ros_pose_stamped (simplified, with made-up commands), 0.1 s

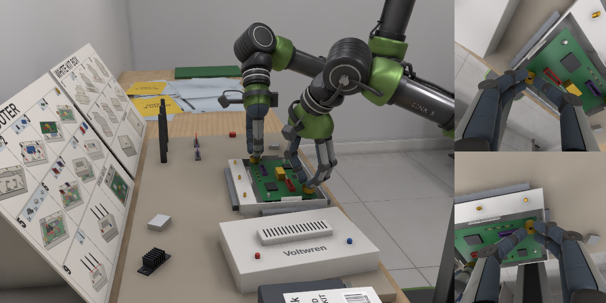R 482 -81 75, 0 -3 -100, -8 -100 3, 9, tips 0 -13 145, 12 13 147, -12 13 147. L 406 77 74, -3 2 -100, 62 -79 -3, 9, tips 0 13 145, 12 -12 146, -12 -13 148. Base. Camera 643 804 435, -10 -92 -38, -99 11 -1
right_pose: {position: {x: 0.4820, y: -0.0813, z: 0.0750}, orientation: {x: 0.999, y: -0.042, z: -0.002, w: 0.013}}
right_gripper: {position: 0.0093}
right_thumb: {thumb_x: 0.0000, thumb_y: -0.0135, thumb_z: 0.1454}
right_index: {index_x: 0.0115, index_y: 0.0132, index_z: 0.1468}
right_middle: {middle_x: -0.0115, middle_y: 0.0126, middle_z: 0.1471}
left_pose: {position: {x: 0.4059, y: 0.0773, z: 0.0739}, orientation: {x: -0.945, y: -0.327, z: 0.010, w: 0.013}}
left_gripper: {position: 0.0086}
left_thumb: {thumb_x: 0.0000, thumb_y: 0.0132, thumb_z: 0.1455}
left_index: {index_x: 0.0115, index_y: -0.0121, index_z: 0.1463}
left_middle: {middle_x: -0.0115, middle_y: -0.0129, middle_z: 0.1476}
base: {forward: 0.0000, left: 0.0000, turn_left: 0.000}

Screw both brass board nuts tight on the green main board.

right_pose: {position: {x: 0.4834, y: -0.0803, z: 0.0675}, orientation: {x: 0.999, y: -0.037, z: -0.003, w: 0.009}}
right_gripper: {position: 0.0090}
right_thumb: {thumb_x: 0.0000, thumb_y: -0.0140, thumb_z: 0.1456}
right_index: {index_x: 0.0115, index_y: 0.0124, index_z: 0.1464}
right_middle: {middle_x: -0.0115, middle_y: 0.0121, middle_z: 0.1465}
left_pose: {position: {x: 0.4066, y: 0.0770, z: 0.0664}, orientation: {x: -0.944, y: -0.330, z: 0.006, w: 0.008}}
left_gripper: {position: 0.0082}
left_thumb: {thumb_x: 0.0000, thumb_y: 0.0137, thumb_z: 0.1450}
left_index: {index_x: 0.0115, index_y: -0.0124, index_z: 0.1461}
left_middle: {middle_x: -0.0115, middle_y: -0.0130, middle_z: 0.1476}
base: {forward: 0.0000, left: 0.0001, turn_left: 0.000}
